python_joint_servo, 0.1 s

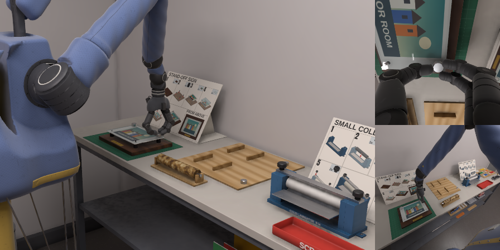R joints 130 -7 -147 104 -23 26 -158, 713 86 61, 0 0 -100, 100 -9 0, 14, tips 0 -20 159, 15 19 160, -15 14 162. Torso joints 693. Camera -678 -1639 766, 64 71 -29, 74 -67 1
arm.servo_j([2.263, -0.128, -2.566, 1.821, -0.406, 0.456, -2.764])
arm.gripper.move(0.014)
arm.move_thumb(0.000, -0.020, 0.159)
arm.move_index(0.015, 0.019, 0.160)
arm.move_middle(-0.015, 0.014, 0.162)
torso.move(0.693)

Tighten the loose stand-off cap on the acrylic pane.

arm.servo_j([2.262, -0.128, -2.564, 1.821, -0.406, 0.456, -2.760])
arm.gripper.move(0.000)
arm.move_thumb(0.000, -0.014, 0.156)
arm.move_index(0.015, 0.015, 0.158)
arm.move_middle(-0.015, 0.009, 0.158)
